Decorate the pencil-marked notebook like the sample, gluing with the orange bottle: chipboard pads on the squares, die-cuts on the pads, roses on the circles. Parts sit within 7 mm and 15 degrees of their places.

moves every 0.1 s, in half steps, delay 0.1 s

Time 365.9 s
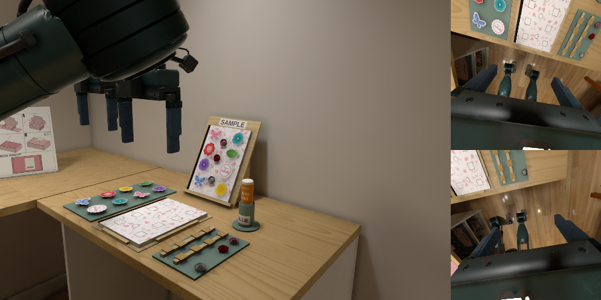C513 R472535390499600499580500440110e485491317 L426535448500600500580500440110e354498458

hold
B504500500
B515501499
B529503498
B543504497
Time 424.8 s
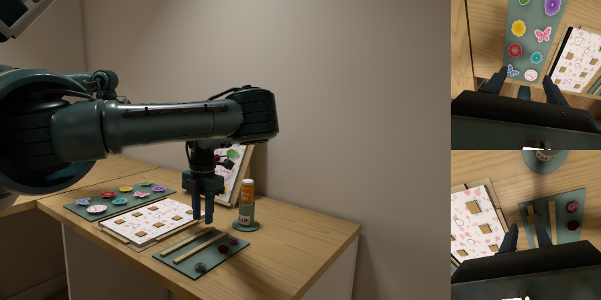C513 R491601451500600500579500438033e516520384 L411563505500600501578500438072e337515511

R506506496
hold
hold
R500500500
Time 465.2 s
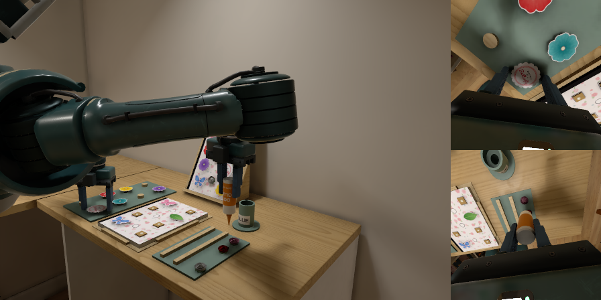C513 R507573434500600500579500438030e517513360 L407604483500600500600500495066e341529512

L500500500
hold
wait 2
L503490499
L509474495
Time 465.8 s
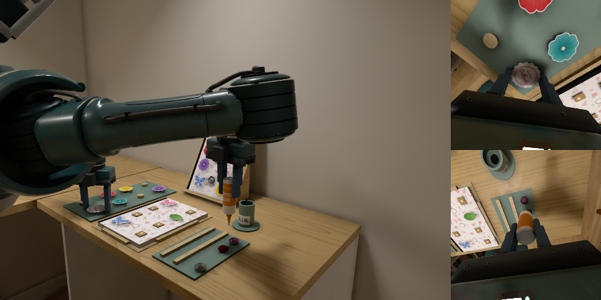C513 R507573434500600500579500438030e517513360 L407604483500600500600500495056e341529512

L529466486500496500500
L556472473499490502500
L580484464501486503500e601490501
Re500496500 L590494459502484501500e611500494
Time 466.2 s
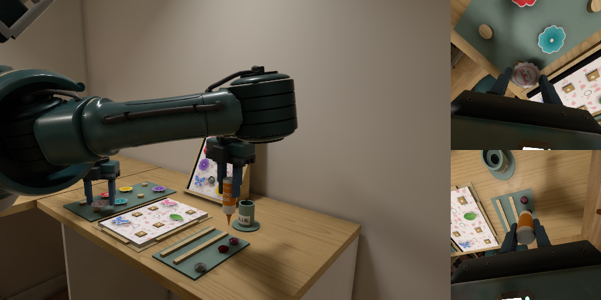C513 R507573434500600500579500438030e517513360 L414598480500600500600500499056e349527513

L591498457500480500500e606506483
L589500457498478499500
L591502457501480498500
L593500458501480498500
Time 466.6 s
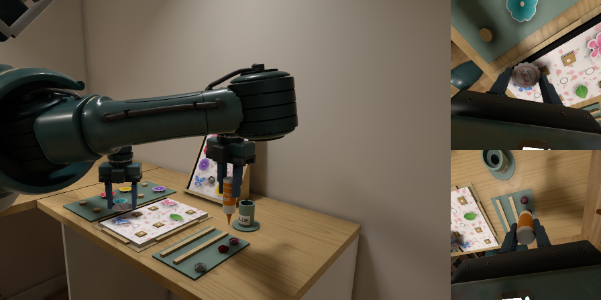C513 R507573434500600500579500438030e517512360 L433598471499600500599501513056e371527510

L591500457501482498500
L588502459501484498500
L572510467500488500500
L548518479500490500500
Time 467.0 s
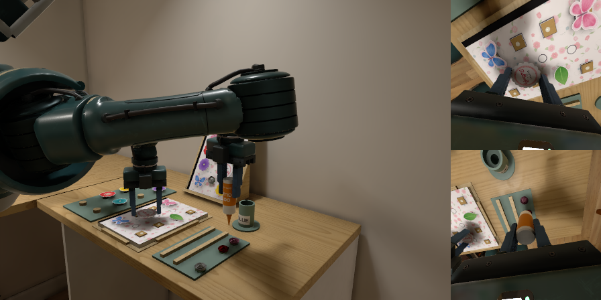C513 R507573434500600500579500438030e517512360 L452598462499600500597500526056e391530501

L523518490
L508510497
hold
L500500500
